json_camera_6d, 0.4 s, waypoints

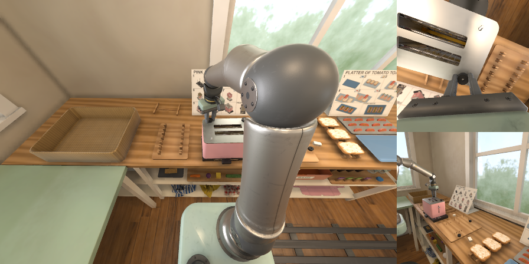R 58 -62 665, 0 65 76, -91 32 -27, 25. Base. Camera 1481, 0 -64 -77
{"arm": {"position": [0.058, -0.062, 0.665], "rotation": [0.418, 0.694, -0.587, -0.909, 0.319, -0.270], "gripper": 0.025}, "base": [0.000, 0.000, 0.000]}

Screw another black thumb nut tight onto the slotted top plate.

{"arm": {"position": [0.057, -0.064, 0.665], "rotation": [0.807, 0.453, -0.378, -0.590, 0.621, -0.516], "gripper": 0.040}, "base": [0.000, 0.000, 0.000]}
